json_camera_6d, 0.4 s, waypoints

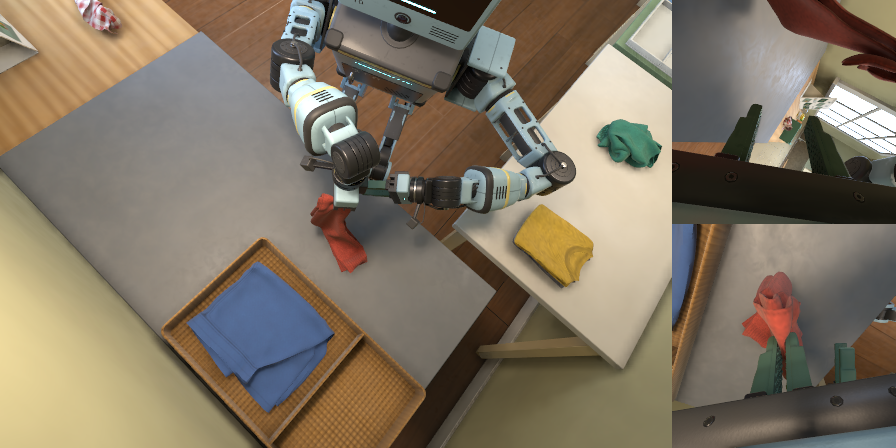R 7 -54 898, -13 35 93, 1 -94 35, 6. L 76 -94 1017, -95 -7 30, -28 -22 -93, 45. Base. Camera 1041, 14 -34 -93
{"right": {"position": [0.007, -0.054, 0.898], "rotation": [-0.991, -0.055, -0.123, 0.008, -0.936, 0.352], "gripper": 0.006}, "left": {"position": [0.076, -0.094, 1.017], "rotation": [-0.130, 0.973, -0.192, -0.281, -0.221, -0.934], "gripper": 0.045}, "base": [0.000, 0.000, 0.000]}

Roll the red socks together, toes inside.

{"right": {"position": [0.007, -0.054, 0.898], "rotation": [-0.991, -0.057, -0.122, 0.010, -0.936, 0.353], "gripper": 0.003}, "left": {"position": [0.023, -0.113, 1.006], "rotation": [-0.101, 0.790, 0.605, -0.098, 0.597, -0.796], "gripper": 0.045}, "base": [0.000, 0.000, 0.000]}
